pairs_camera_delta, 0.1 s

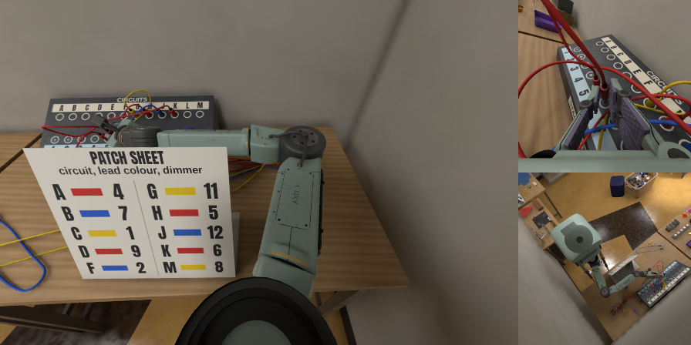R -456 -123 619, -78 -21 59, 41 -89 22, 15. Base. Head -2 47. Camera 1312, 0 -68 -73

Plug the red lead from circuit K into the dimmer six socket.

position x=+1 y=+3 z=+14 grip=-15 | base forward=+0 left=+0 turn_left=+0.0
